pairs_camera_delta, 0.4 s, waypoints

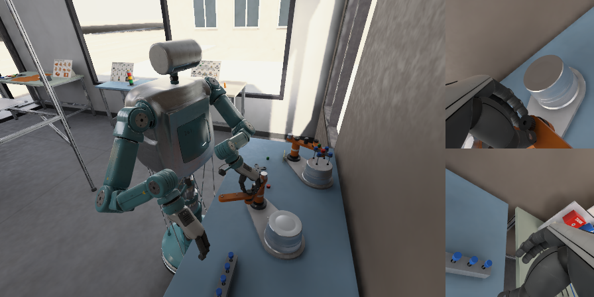R -83 296 664, 3 85 52, 70 36 -62, 59, tips 15 10 124, 21 84 125, 4 84 126. L 116 184 940, 3 85 53, -99 -6 15, 20, tips 15 -27 125, 21 -66 125, 4 -59 126. Base. Camera 852, -3 -85 -53

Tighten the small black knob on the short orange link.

R: position x=+0 y=+0 z=+0 grip=+1 thumb thumb_x=+0 thumb_y=-1 thumb_z=+0 index index_x=+0 index_y=+0 index_z=+0 middle middle_x=+0 middle_y=+0 middle_z=+0 | L: position x=+1 y=+1 z=+0 rotation rx=+0.7 ry=+18.3 rz=+11.2 grip=-19 thumb thumb_x=+1 thumb_y=-21 thumb_z=-6 index index_x=-1 index_y=+14 index_z=-4 middle middle_x=+1 middle_y=+5 middle_z=-4 | base forward=+0 left=+0 turn_left=+0.0
